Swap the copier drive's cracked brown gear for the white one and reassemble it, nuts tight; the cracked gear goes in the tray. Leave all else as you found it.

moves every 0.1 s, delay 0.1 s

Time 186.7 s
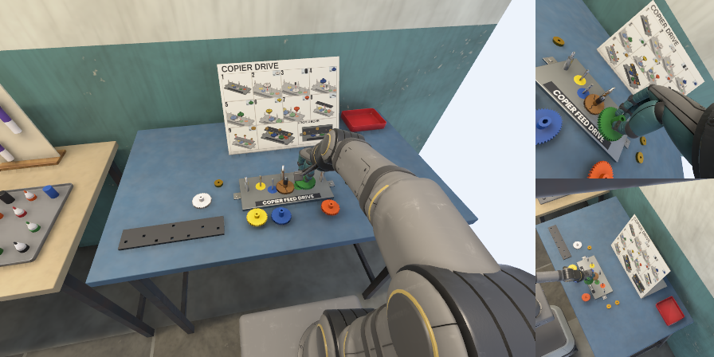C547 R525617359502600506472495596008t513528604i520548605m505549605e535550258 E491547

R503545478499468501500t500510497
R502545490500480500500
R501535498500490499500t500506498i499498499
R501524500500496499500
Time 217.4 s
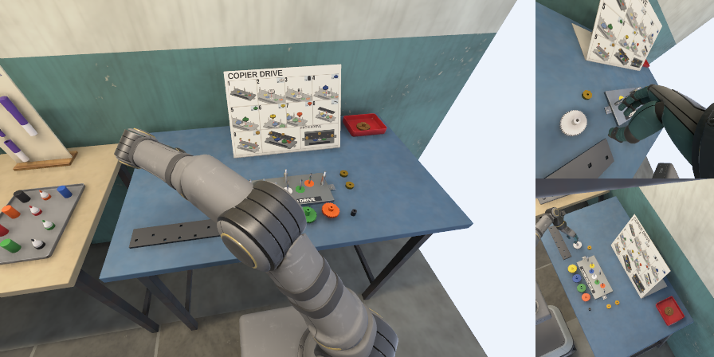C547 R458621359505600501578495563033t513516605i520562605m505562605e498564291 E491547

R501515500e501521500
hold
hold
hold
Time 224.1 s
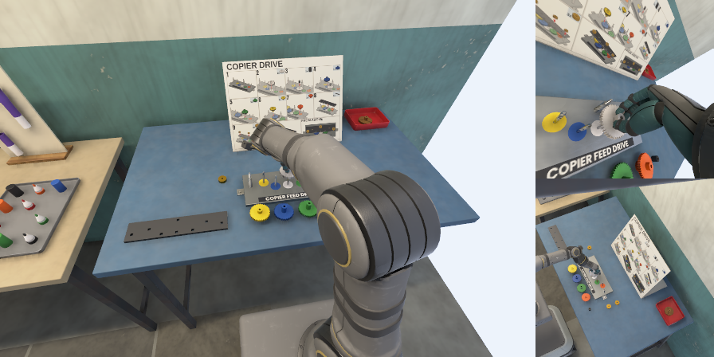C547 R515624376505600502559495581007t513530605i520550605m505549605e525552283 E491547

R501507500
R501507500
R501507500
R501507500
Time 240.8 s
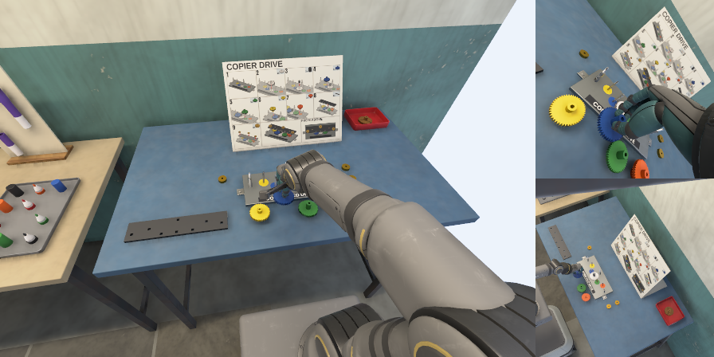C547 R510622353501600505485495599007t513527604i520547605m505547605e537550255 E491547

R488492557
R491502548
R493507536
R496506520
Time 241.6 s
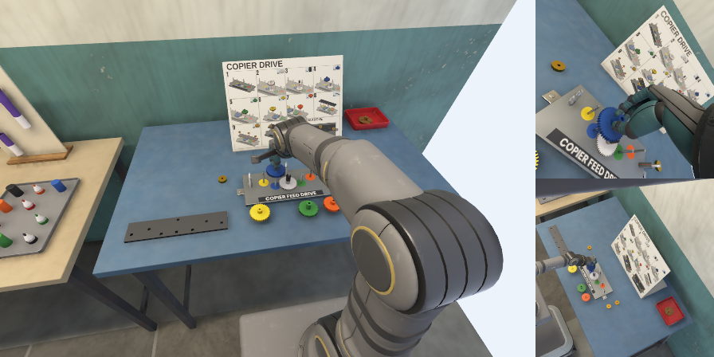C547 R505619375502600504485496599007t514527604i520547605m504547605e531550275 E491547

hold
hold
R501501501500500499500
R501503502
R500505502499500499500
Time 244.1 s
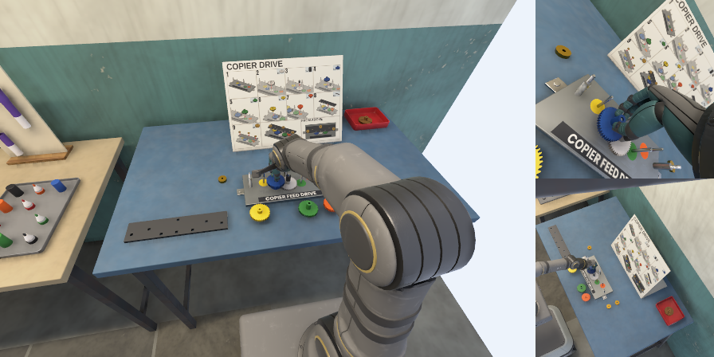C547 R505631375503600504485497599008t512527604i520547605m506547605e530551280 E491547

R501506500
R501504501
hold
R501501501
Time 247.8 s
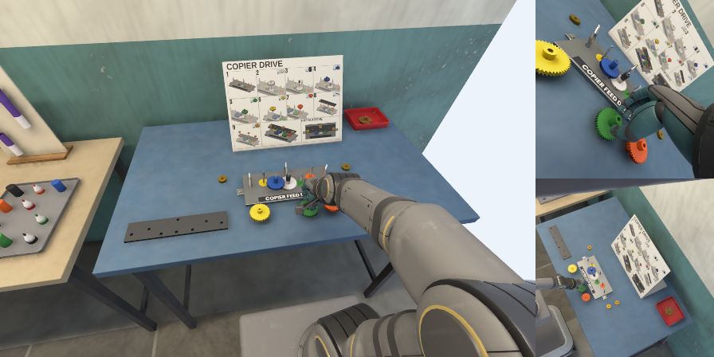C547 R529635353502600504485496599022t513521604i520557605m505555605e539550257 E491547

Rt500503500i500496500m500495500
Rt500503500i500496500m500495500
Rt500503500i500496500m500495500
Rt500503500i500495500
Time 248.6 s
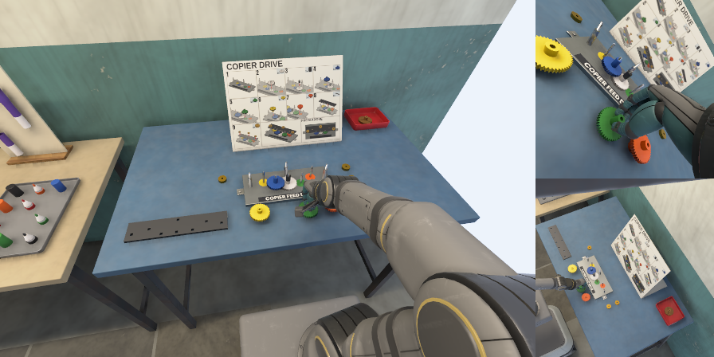C547 R529636353502600505485496599009t513527605i520549605m505548605e539550258 E491547

R500463505t501509497i499496498m500494497
R499453512m500495498
R498455527t500509497i499495498
R495465543
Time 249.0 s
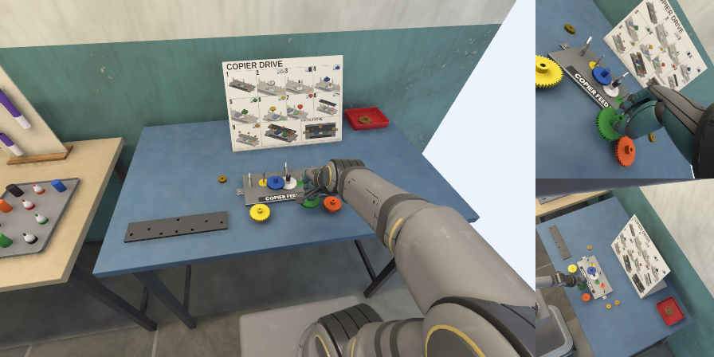C547 R528624355502600505485496599007t513528604i520548605m505546604e539551254 E491547

R494481555
R494493558
R495502549
R497506536
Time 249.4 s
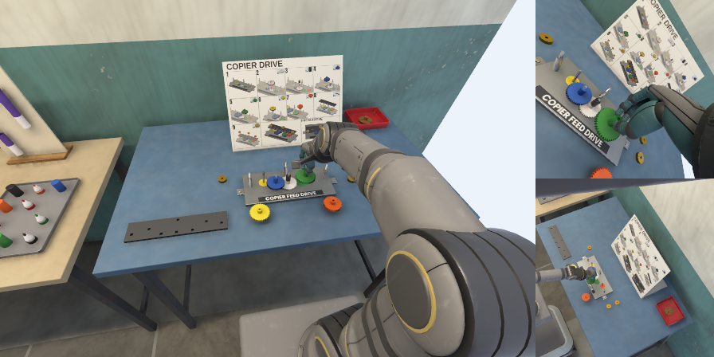C547 R527617371502600504485497599006t513528604i520548605m505546605e536549267 E491547

R498506520
hold
R500501503
R501500501
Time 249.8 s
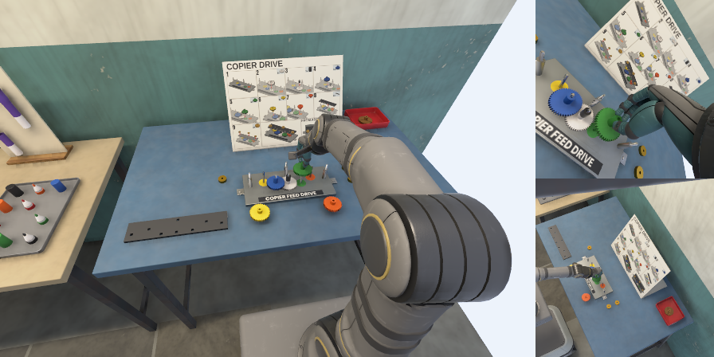C547 R526619378502600504485496599006t513528603i520548605m505546605e533550276 E491547

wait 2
R500501500
R498502500499500500500
R497503500498500500500
R498505500
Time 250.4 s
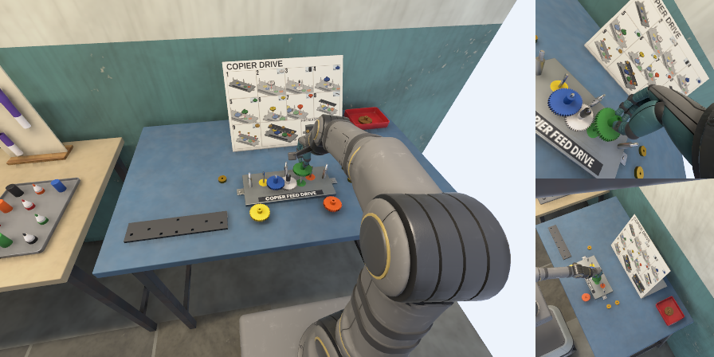C547 R526620378502600504485496599006t513528603i520548605m505546605e533550276 E491547

R499507500
R500508500
R501499500
hold
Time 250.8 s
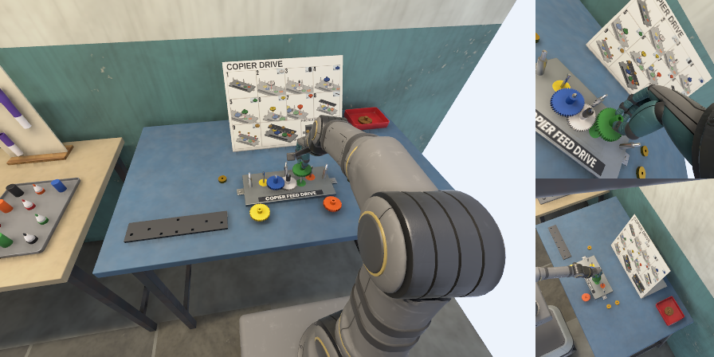C547 R525621378502600503485497599007t513528603i520548605m505546605e533550277 E491547

R501497501
hold
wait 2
R500498500500500501500
R500497500
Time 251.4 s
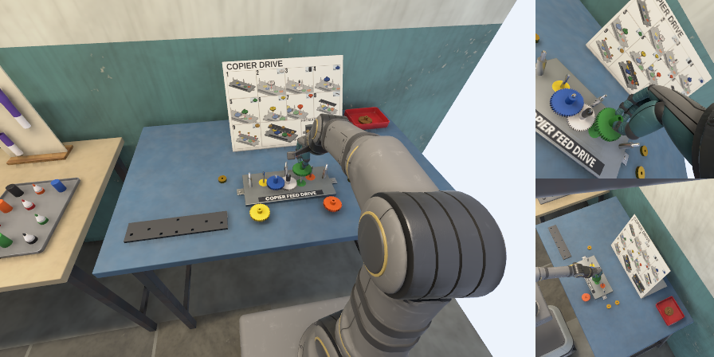C547 R525620378502600503485498599007t513528603i520548605m505546605e533550277 E491547

hold
hold
hold
hold
R501502501
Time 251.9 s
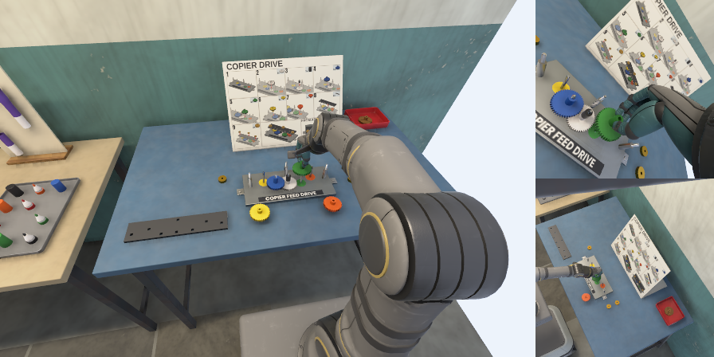C547 R525619378502600503485497599007t513528603i520548605m505546605e533550276 E491547

R502504502501500501500
R502506503
R501507502
R500507501
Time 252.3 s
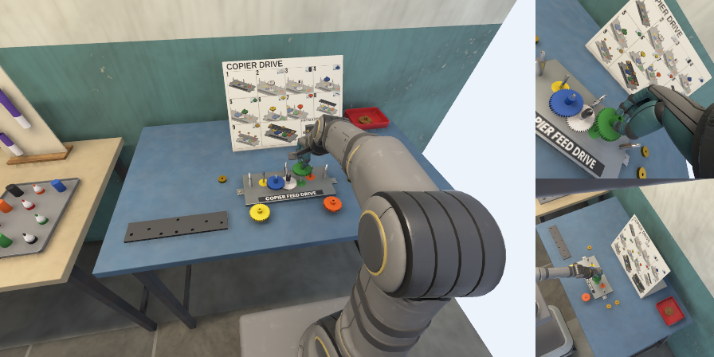C547 R525620379501600504485496599007t513528603i520548605m505546605e533550277 E491547

R500500501
hold
hold
hold
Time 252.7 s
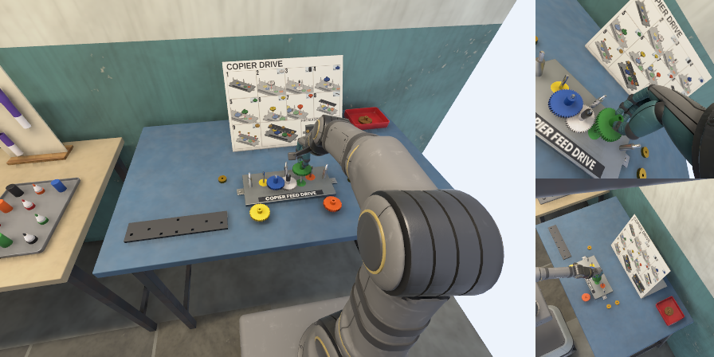C547 R525620379501600504485496599006t513528603i520548605m505546605e533550277 E491547

hold
hold
hold
R501499500
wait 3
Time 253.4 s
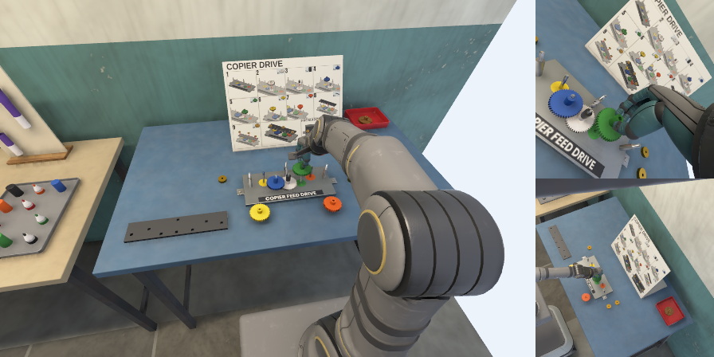C547 R525620379501600504485496599007t513528603i520548605m505546605e533550277 E491547

R500497501
R500495500
R502495500502500501500
R504497499503500503500
R504499500503501503500
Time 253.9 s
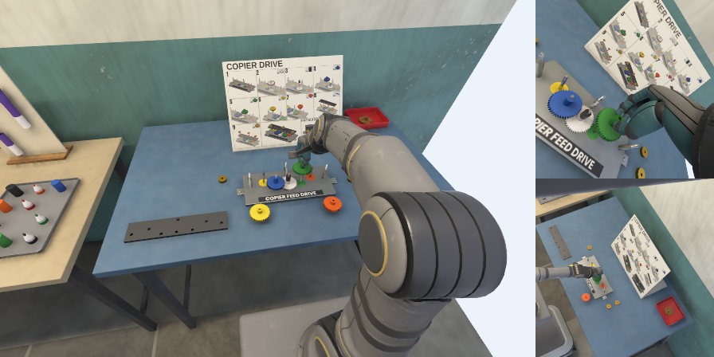C547 R525619379501600504485496599007t513528603i520548605m505546605e533550277 E491547

R503499500
hold
hold
hold
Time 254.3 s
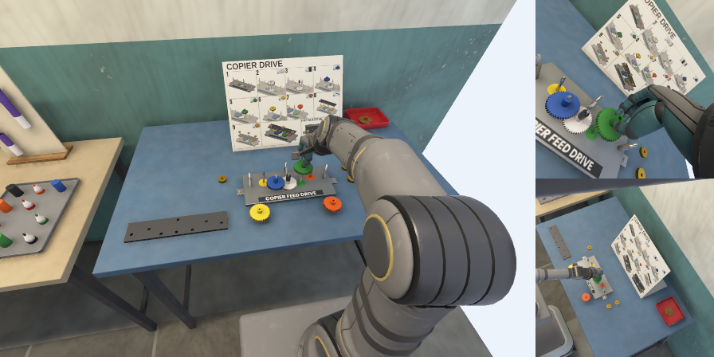C547 R526619379498600507486493599007t513528603i520548605m505546605e534550275 E491547

Rt502508498
R500501500500499500500
R500502500
R501504500
R501505501
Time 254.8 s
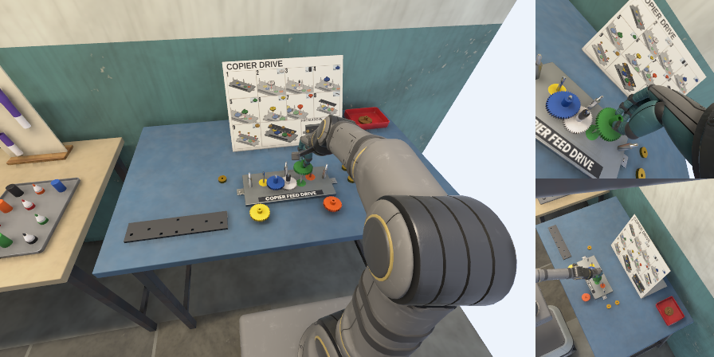C547 R526619378498600507485493599007t514528604i520548605m505545605e534550275 E491547

R501506501
R500507501
R500507500
R500507500
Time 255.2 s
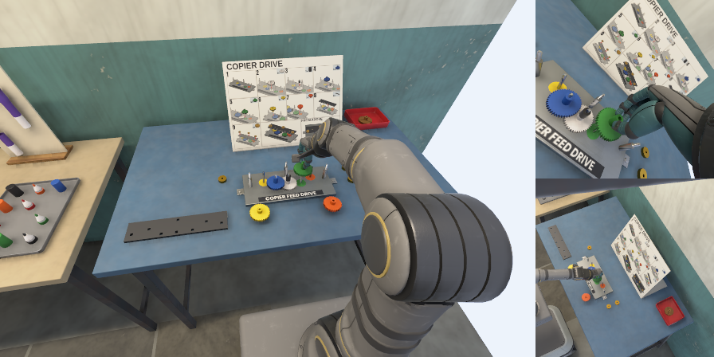C547 R526621379498600507485493599007t514528604i520548605m505545605e533550276 E491547

R500507500
R500507500t500509498i499496499
R500507500
R501507501
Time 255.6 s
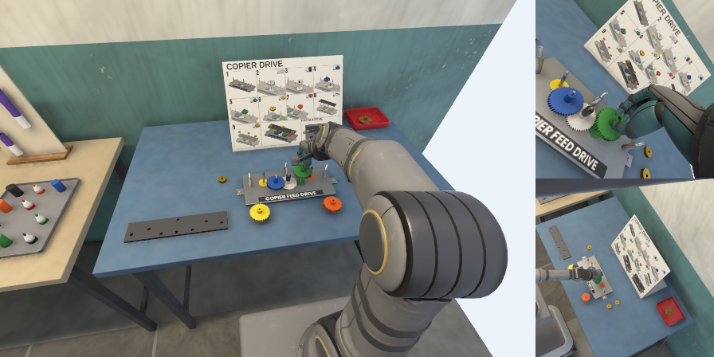C547 R526623378498600507485493599007t514528604i520549605m505545605e533550277 E491547

R501507501
R501507501
R500507500
R500507500
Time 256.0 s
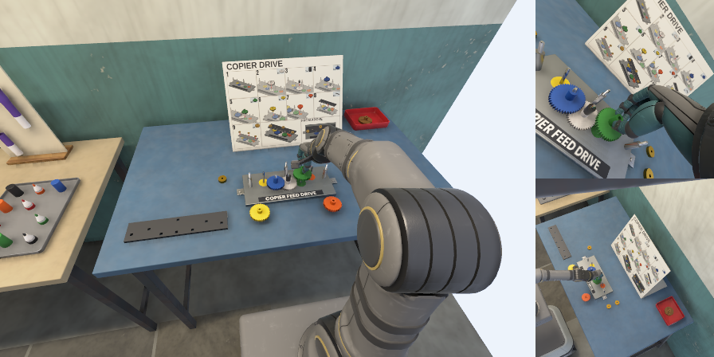C547 R526626379498600507485493599007t514528604i520549605m505546605e533550278 E491547

R500507500
R501507501
R501507501t499508497i499494498
R501507501
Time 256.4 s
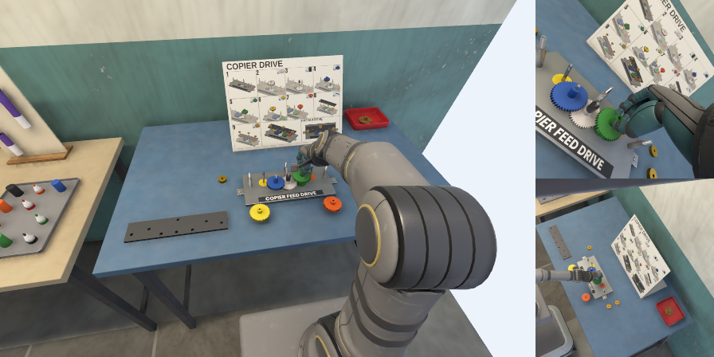C547 R526628378498600507485493599007t514528604i520549605m505546605e533550279 E491547

R500506500
R500506500
R500506500
R501507501
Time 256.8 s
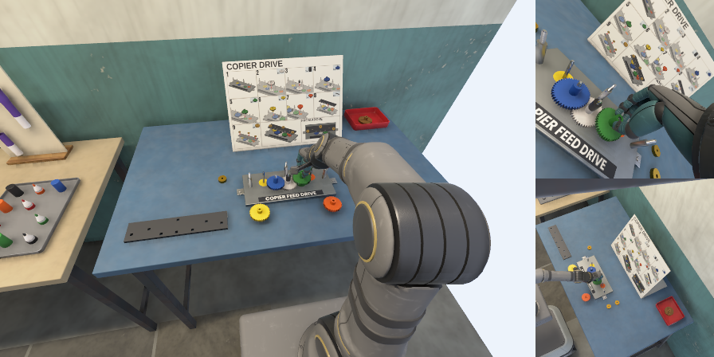C547 R526630378498600507485493599007t513528604i520548605m505546605e532551280 E491547

R501506500
R500504500
R500502500
hold
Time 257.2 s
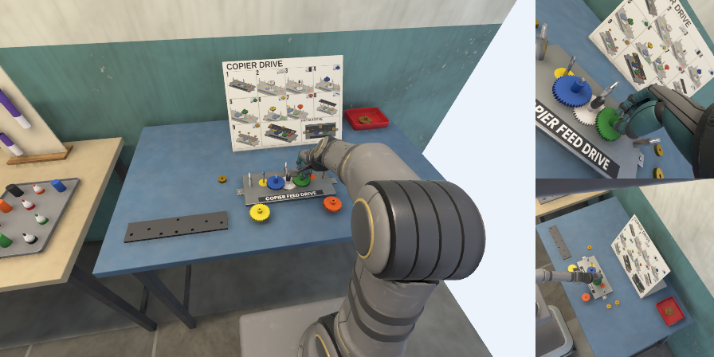C547 R526632378498600507485493599006t513528604i520548605m505546605e532551281 E491547

hold
hold
R500500501500502500500t500504499i499498499m500498499
R500500501500503500500t501500500i500500501m500499500
R500500501501503500500t500499500i500501500m500501500
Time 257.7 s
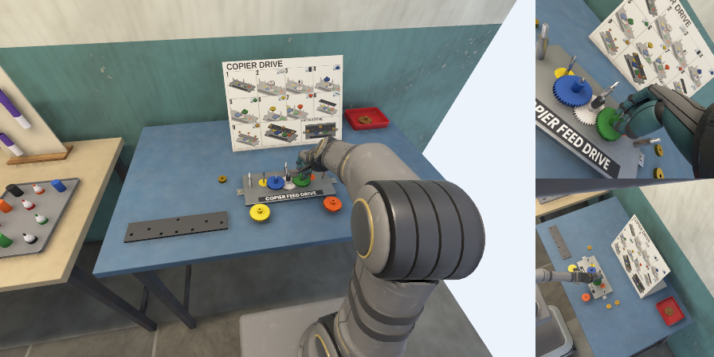C547 R526632379498600507485493599007t513528604i520548605m505546605e532551281 E491547

Rt500498500i500502500m500502500
R501500500500501500500t500498500i500502499m500503500
R500497500t500497500i500503500m500503500
R500486500t500492500i500509500m500512500
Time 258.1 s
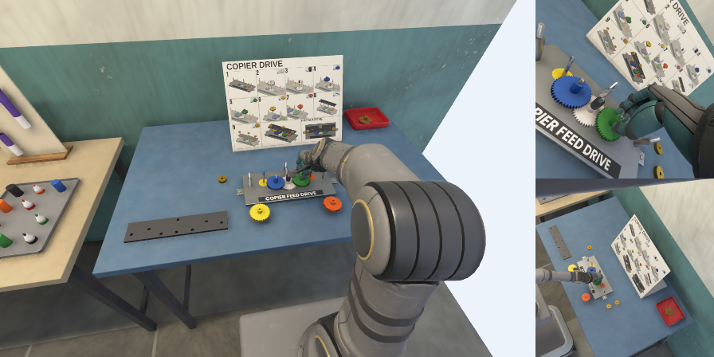C547 R526632379498600508488492599011t513526604i520551605m505548605e532551280 E491547

R499474499500499500500t500491500i500510500m500513500
R492465492500494499500t500494500
R482464482499488498500i500504500
R468476470499482498500
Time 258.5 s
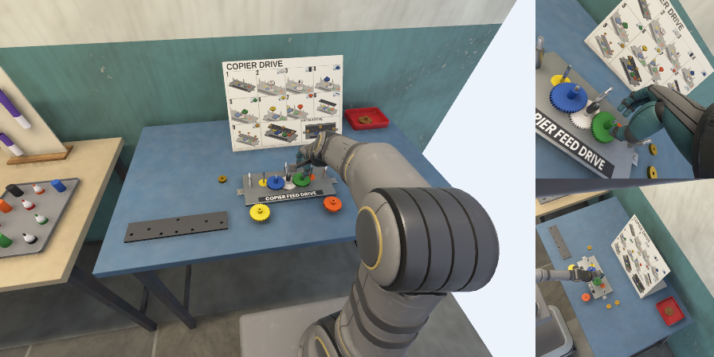C547 R526626378498600507486493599030t513518604i521560605m505560605e533550277 E491547

R458492460498480497500
R452506454498482498500
R450513452499486498500t500499500
R451515453
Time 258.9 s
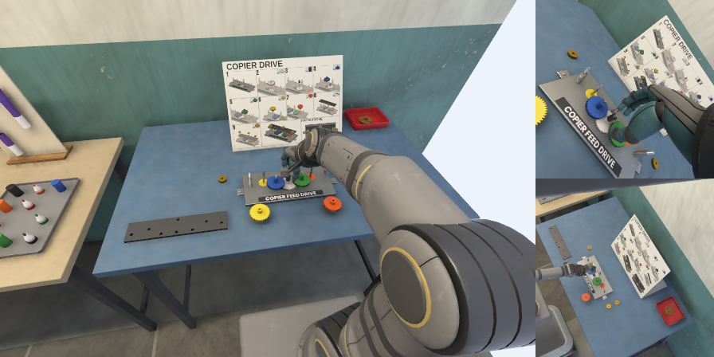C547 R514621366500600506467495594032t513517604i521561605m505562605e536549267 E491547

R453516455500496500500
R461516462
R471514472
R483509484
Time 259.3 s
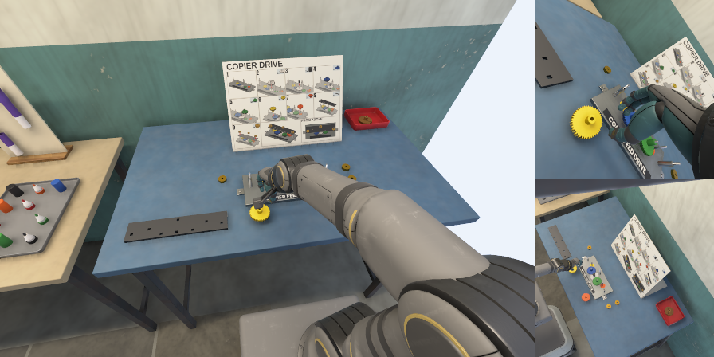C547 R498626351501600506460495591033t513516604i521561605m505562605e537550259 E491547

hold
hold
hold
hold
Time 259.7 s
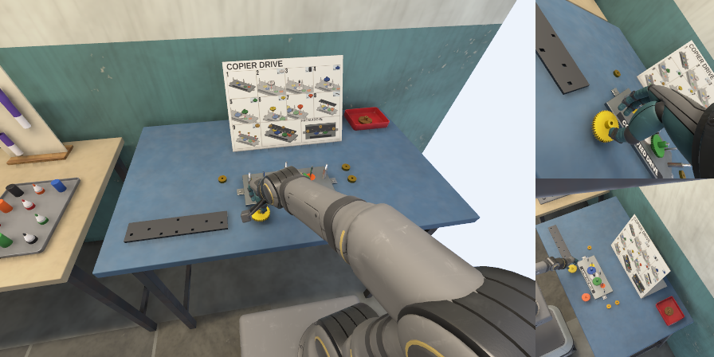C547 R494628347500600506460495591033t513516604i521561605m505562605e536550257 E491547

R501508501499500500500t500502500i499498500m500498500
R501515501t500504500i499495500m500495500
R501519501
R501518501t500504500i500496500m500495500
R501512501i500496500m500495500
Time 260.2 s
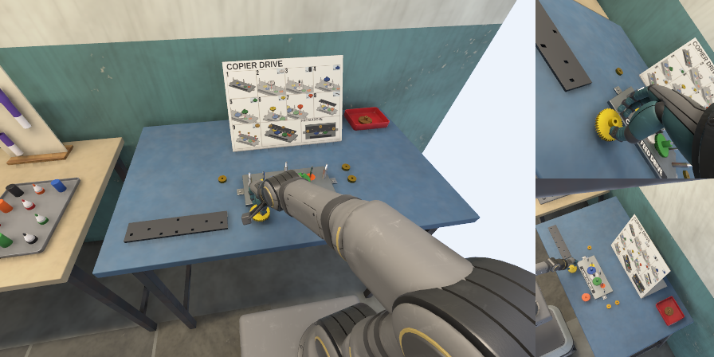C547 R494632347501600505460496591026t513519604i520558605m505558605e535550259 E491547

R501508501t500503500i500496500m500495500
Rt500503500i500496500m500495500
Rt500503500i500495500m500495500
Rt500503500i500495500m500495500
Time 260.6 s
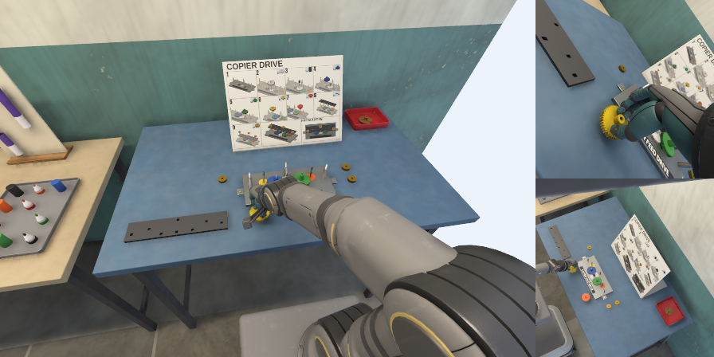C547 R494635347501600505460496591018t513522604i520553605m505552605e535549261 E491547

Rt500503500i500495500
Rt500504500
R501498501
R501488501t500501499m500499499
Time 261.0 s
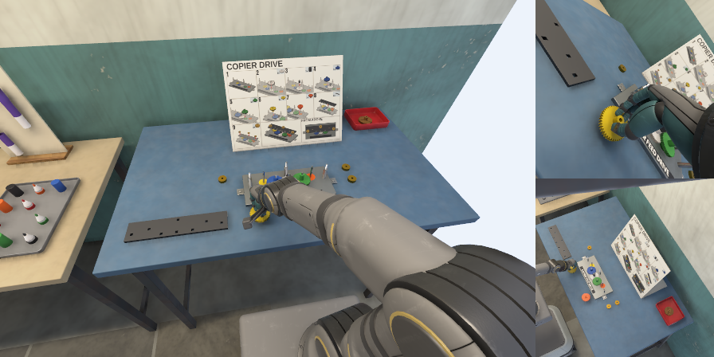C547 R494635347501600505460496591010t513525604i520548605m505548605e534549261 E491547

R501475502t500505498i499497498m500496498
R501459509t501509497i499495498m500495497
R501451519m500495498
R503456537
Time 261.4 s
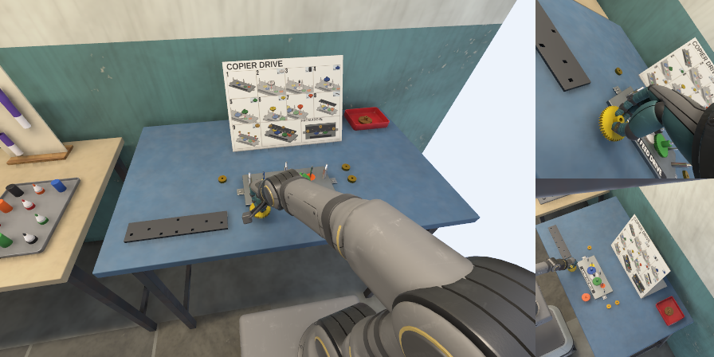C547 R494631348501600505460496591008t513526604i520547605m505547605e536550258 E491547

R504468553499501500500
R505484564500509500500
R505495566500518500500t500509498
R504503556501522500500
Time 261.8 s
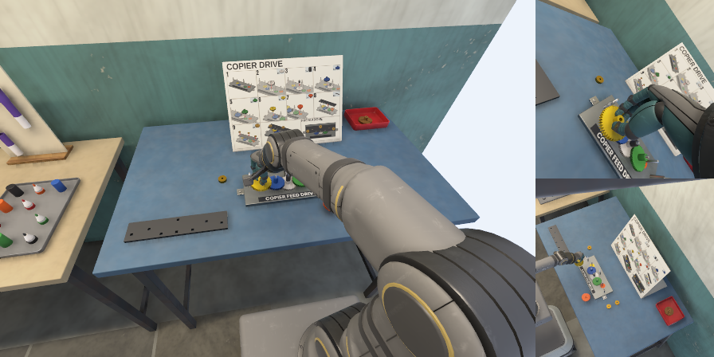C547 R495617362501600504461496592007t513527604i520547605m505546605e534549267 E491547

R503507542501520500500
R502506525501513500500
hold
hold
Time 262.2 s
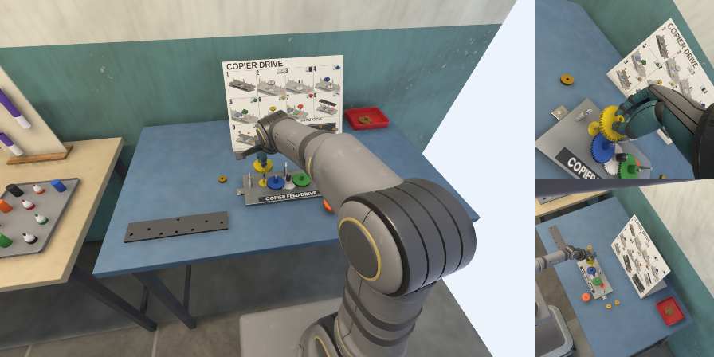C547 R496618378502600504483496598007t513527604i520547605m505547605e529551280 E491547

hold
hold
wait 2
R501501502499500501500
R501503503498500501500
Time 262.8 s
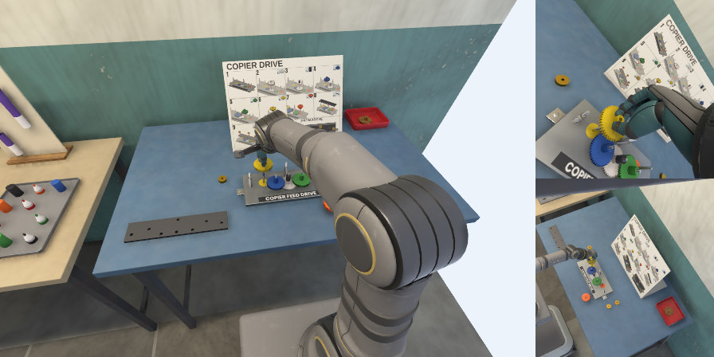C547 R496618379502600505484496599007t513527604i520547605m505547605e529551281 E491547

R501505503
R501506501498500500500
R501507500
R501507500
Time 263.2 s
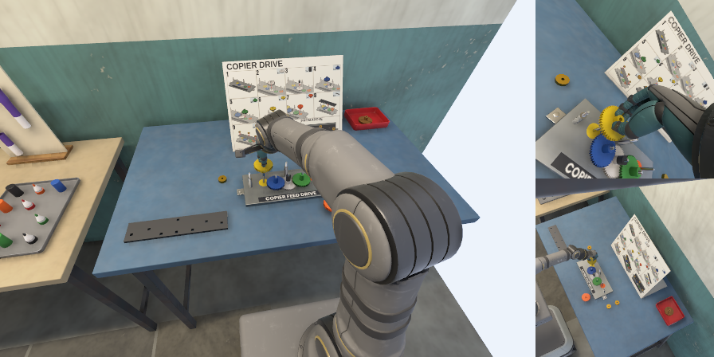C547 R496620379501600503485498599007t513527604i520547605m505547605e528551282 E491547

R500507500
R500507501
R500507500
R501507501
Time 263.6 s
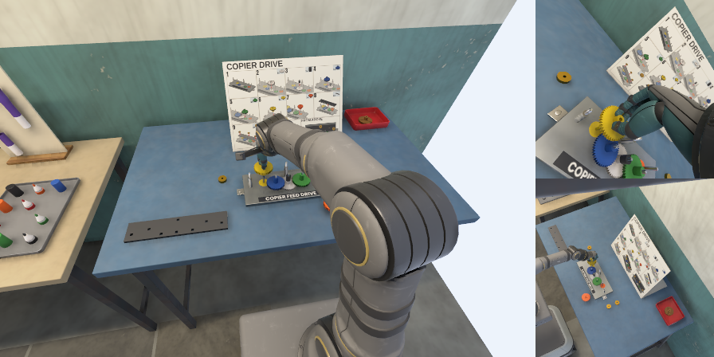C547 R496622379501600502485498599007t513527604i520547605m505547605e528551283 E491547

R501507500
R501507501
R500507500
R500507500
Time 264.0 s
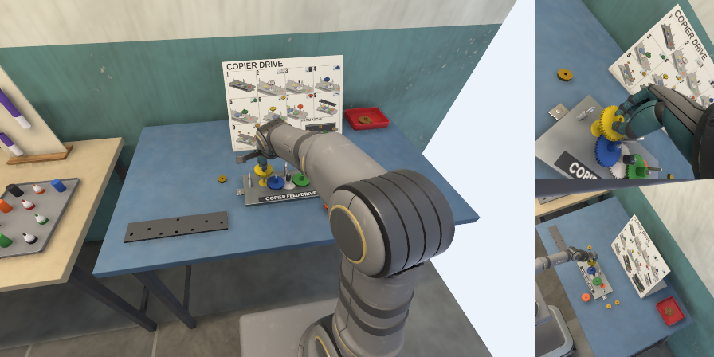C547 R496625379501600502485498599007t513527604i520547605m505547605e528552283 E491547

R500507500
R501507500
R501506501
R501506501
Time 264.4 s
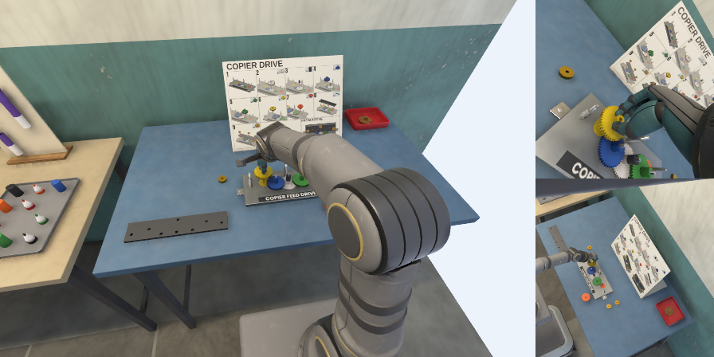C547 R496627379501600502485498599007t513527604i520547605m505547605e527552284 E491547

R500506501
R500507500
R500507500
R501507500
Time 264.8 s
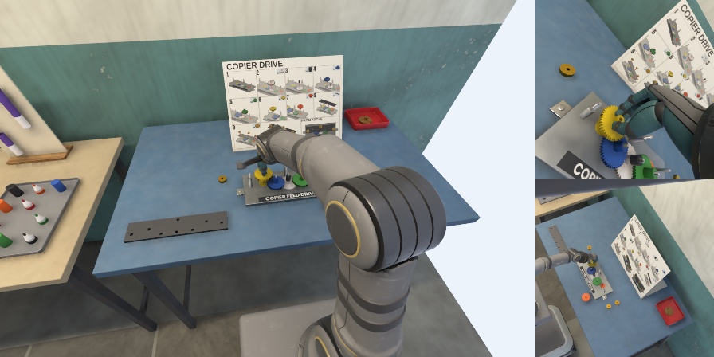C547 R496629379501600502485498599007t513527604i520547605m505547605e527552285 E491547

R501507500
R501507500
R500506500
hold
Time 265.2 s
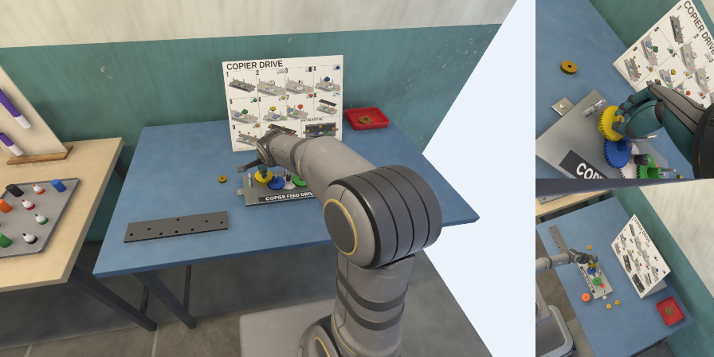C547 R496632379501600502485498599007t513527604i520547605m505547605e527552286 E491547

hold
hold
R501500501500498500500t499506498i500497499m500497499
R501500501500497500500t500502500i500499500m500499500
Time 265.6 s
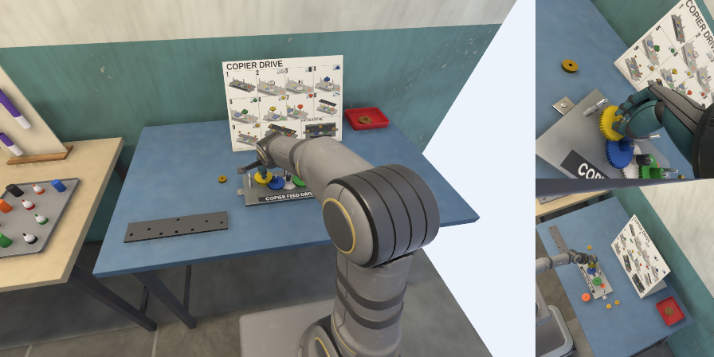C547 R496633379501600502485498599007t513527604i520547605m505547605e527553286 E491547

R501500501500497500500t500499500i500501500m500501500
R501500500500498500500t500499500i500501500m500501500
Rt500498500i500502500m500502500
R500497500t500497500i500503500m500503500
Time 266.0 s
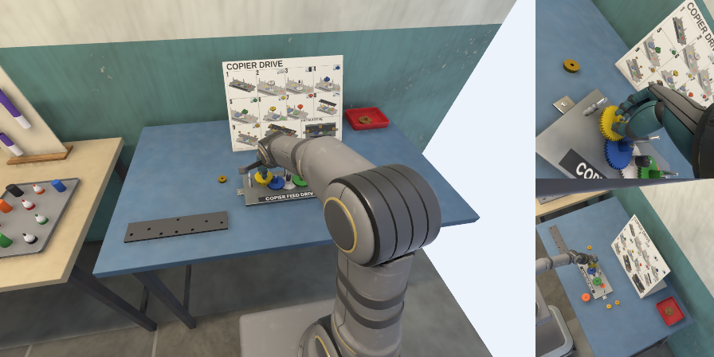C547 R496633379501600502482498598010t513526604i520548605m505548605e527553286 E491547

R500487500t500494500i500508500m500508500
R502476500t500489500i500512500m500513500
R511466495t500493500
R524464489i500507500
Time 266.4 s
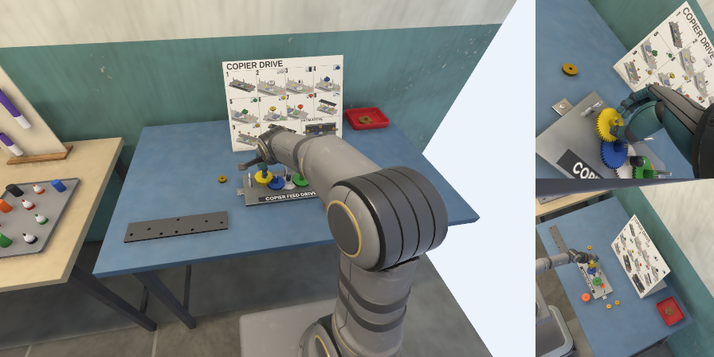C547 R496628379501600502481498598027t513518604i520557605m506558605e528552285 E491547

R539474481501501500500
R552489475
R559502472501501500500
R562509471500502500500
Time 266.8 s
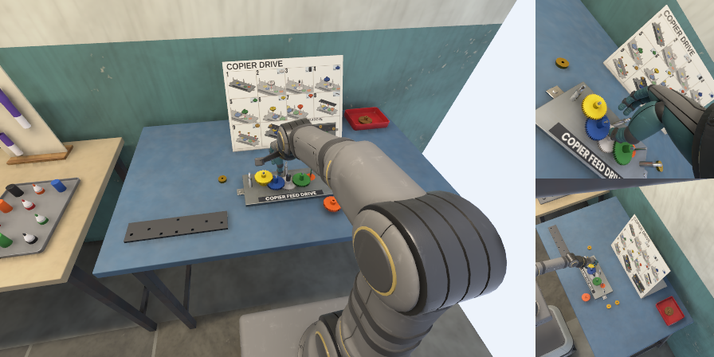C547 R509620373501600503482497598034t513516604i520562605m506562605e532550275 E491547

R562511471
R562512470500502500500
R561512471501501500500
R558512472
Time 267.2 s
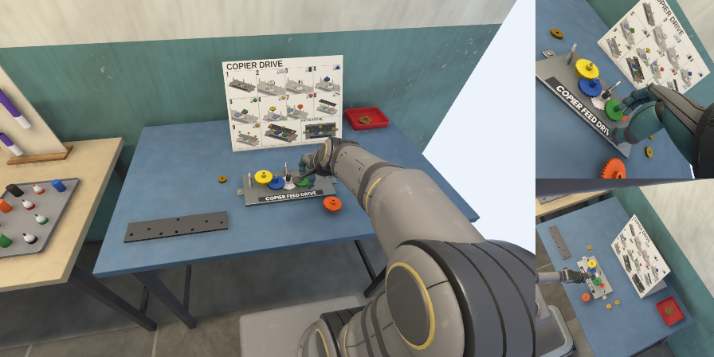C547 R529624363501600504484496599034t513516604i520562605m506562605e535549264 E491547

R548512477
R536511483500500499500
R521508491
hold
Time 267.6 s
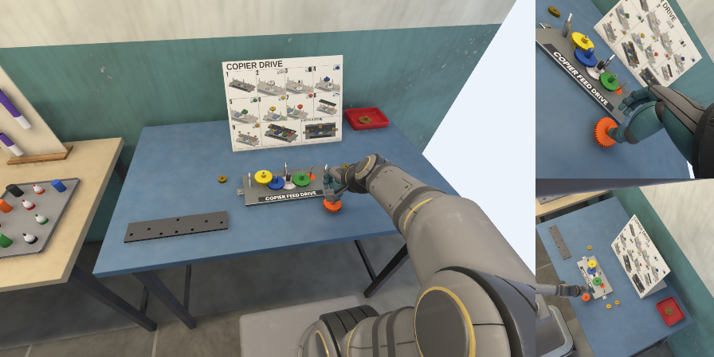C547 R544628355501600505484495599034t513516604i520562605m506562605e539550258 E491547

hold
hold
hold
R500508500t500503500i500497500m500497500
R500515500t500505500i500495500m500495500
